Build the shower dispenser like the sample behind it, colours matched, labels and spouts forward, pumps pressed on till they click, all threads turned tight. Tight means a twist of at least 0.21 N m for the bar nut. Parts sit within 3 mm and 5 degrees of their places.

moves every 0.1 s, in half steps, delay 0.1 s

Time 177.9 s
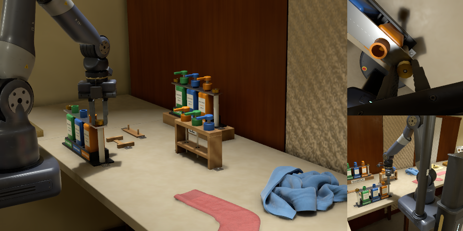C514 R442603657500600499599500487025e410481612

R500500497499554499500
R500500497499524499500
hold
hold
R500500497499500499512
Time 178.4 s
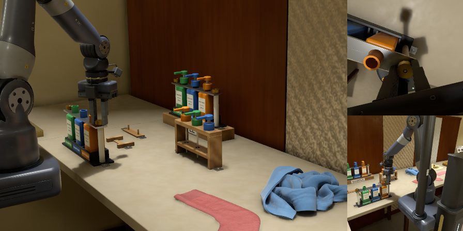C514 R442603657500600499593500463025e410481612

hold
hold
hold
R501498499500496500500
R501498499500474500500
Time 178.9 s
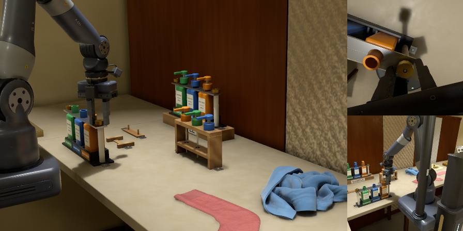C514 R442603657500600499593499464037e410481612

R501500499500448500500
R500500500501418501500
R499500499501398501500
R500498497500390500500
R500498497500388500500
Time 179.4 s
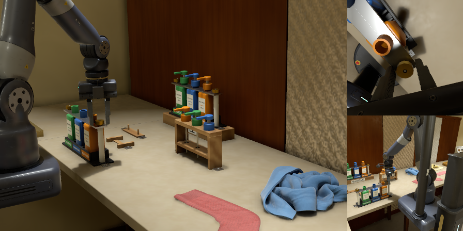C514 R442603657500600499592500539037e410481612

R500500500500388500500
R500500500500388500500
R501500499499388501500
R500498497499386501500
R500500497501388501500
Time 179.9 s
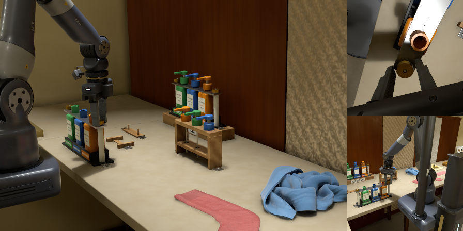C514 R442603657500600499512501599037e410481613

R499500499501386501500
R501500499500386500500
R500498500500386500500
R500498500500388500500
R500498497500388500500
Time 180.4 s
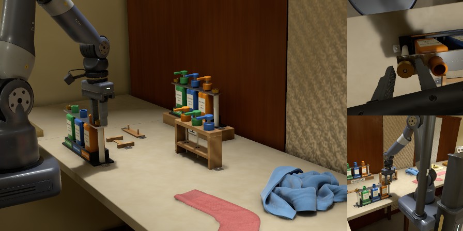C514 R442603657500600499414501551037e410481612

R500500497500388500500
R500500497499388501500
R500500500499388501500
R500500500500388500500
R500500497500388500500
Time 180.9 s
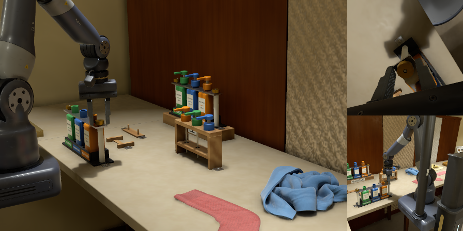C514 R442603657500600499408500460037e410481613

R500498497500388500500
R501498499500386500500
R500498500500388500500
R500500500500386500500
R500500497500390500500
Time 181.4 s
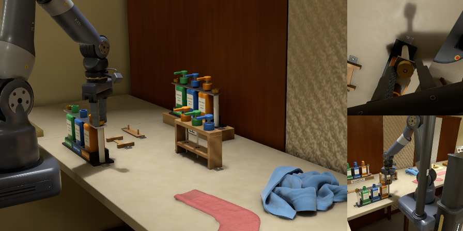C514 R442603657501600499488499401037e410481612

R500500497500408500500
R500498497500432500463
R501498499500462500500
hold
R500500500500498500500
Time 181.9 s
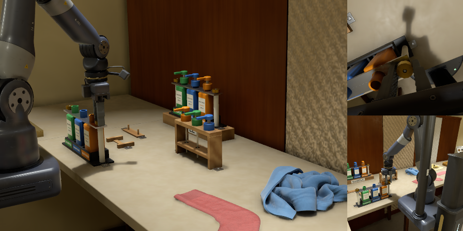C514 R442603657501600499540499408026e410481612

hold
hold
R500500497500504500500
R500500497500526500500
R500500497500552500500
R500500497500582500500
